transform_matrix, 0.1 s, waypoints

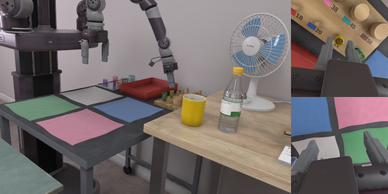R 351 -12 245, 0 0 -100, 0 -100 0, 94. L 481 408 98, 24 12 -96, 47 -88 0, 28. Base. Camera 1158 -701 421, -58 76 -30, 78 62 7
right matrix: 1.000 0.000 -0.002 0.351 0.000 -1.000 -0.002 -0.012 -0.002 0.002 -1.000 0.245; gripper: 0.094
left matrix: 0.852 0.467 0.239 0.481 0.450 -0.884 0.125 0.408 0.269 0.001 -0.963 0.098; gripper: 0.028
base: 0.000 0.000 0.000

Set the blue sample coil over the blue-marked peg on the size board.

right matrix: 1.000 0.000 -0.001 0.350 0.000 -1.000 -0.001 -0.012 -0.001 0.001 -1.000 0.245
left matrix: 0.854 0.464 0.234 0.444 0.448 -0.886 0.123 0.416 0.264 0.000 -0.964 0.099
